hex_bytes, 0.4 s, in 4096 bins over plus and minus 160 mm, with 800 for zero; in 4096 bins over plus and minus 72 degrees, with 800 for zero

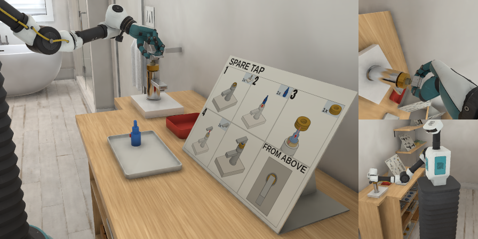R -101 233 1351, 28 65 -70, 93 0 37, 26, tips 15 26 124, 24 67 126, 6 67 125, -10 42 57, -22 42 52. Base. Camera 1286, 0 34 94, 100 0 0

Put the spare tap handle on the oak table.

775801786800800800E2B80080080080080080080080080080580D7F27FA80A7F3800800800
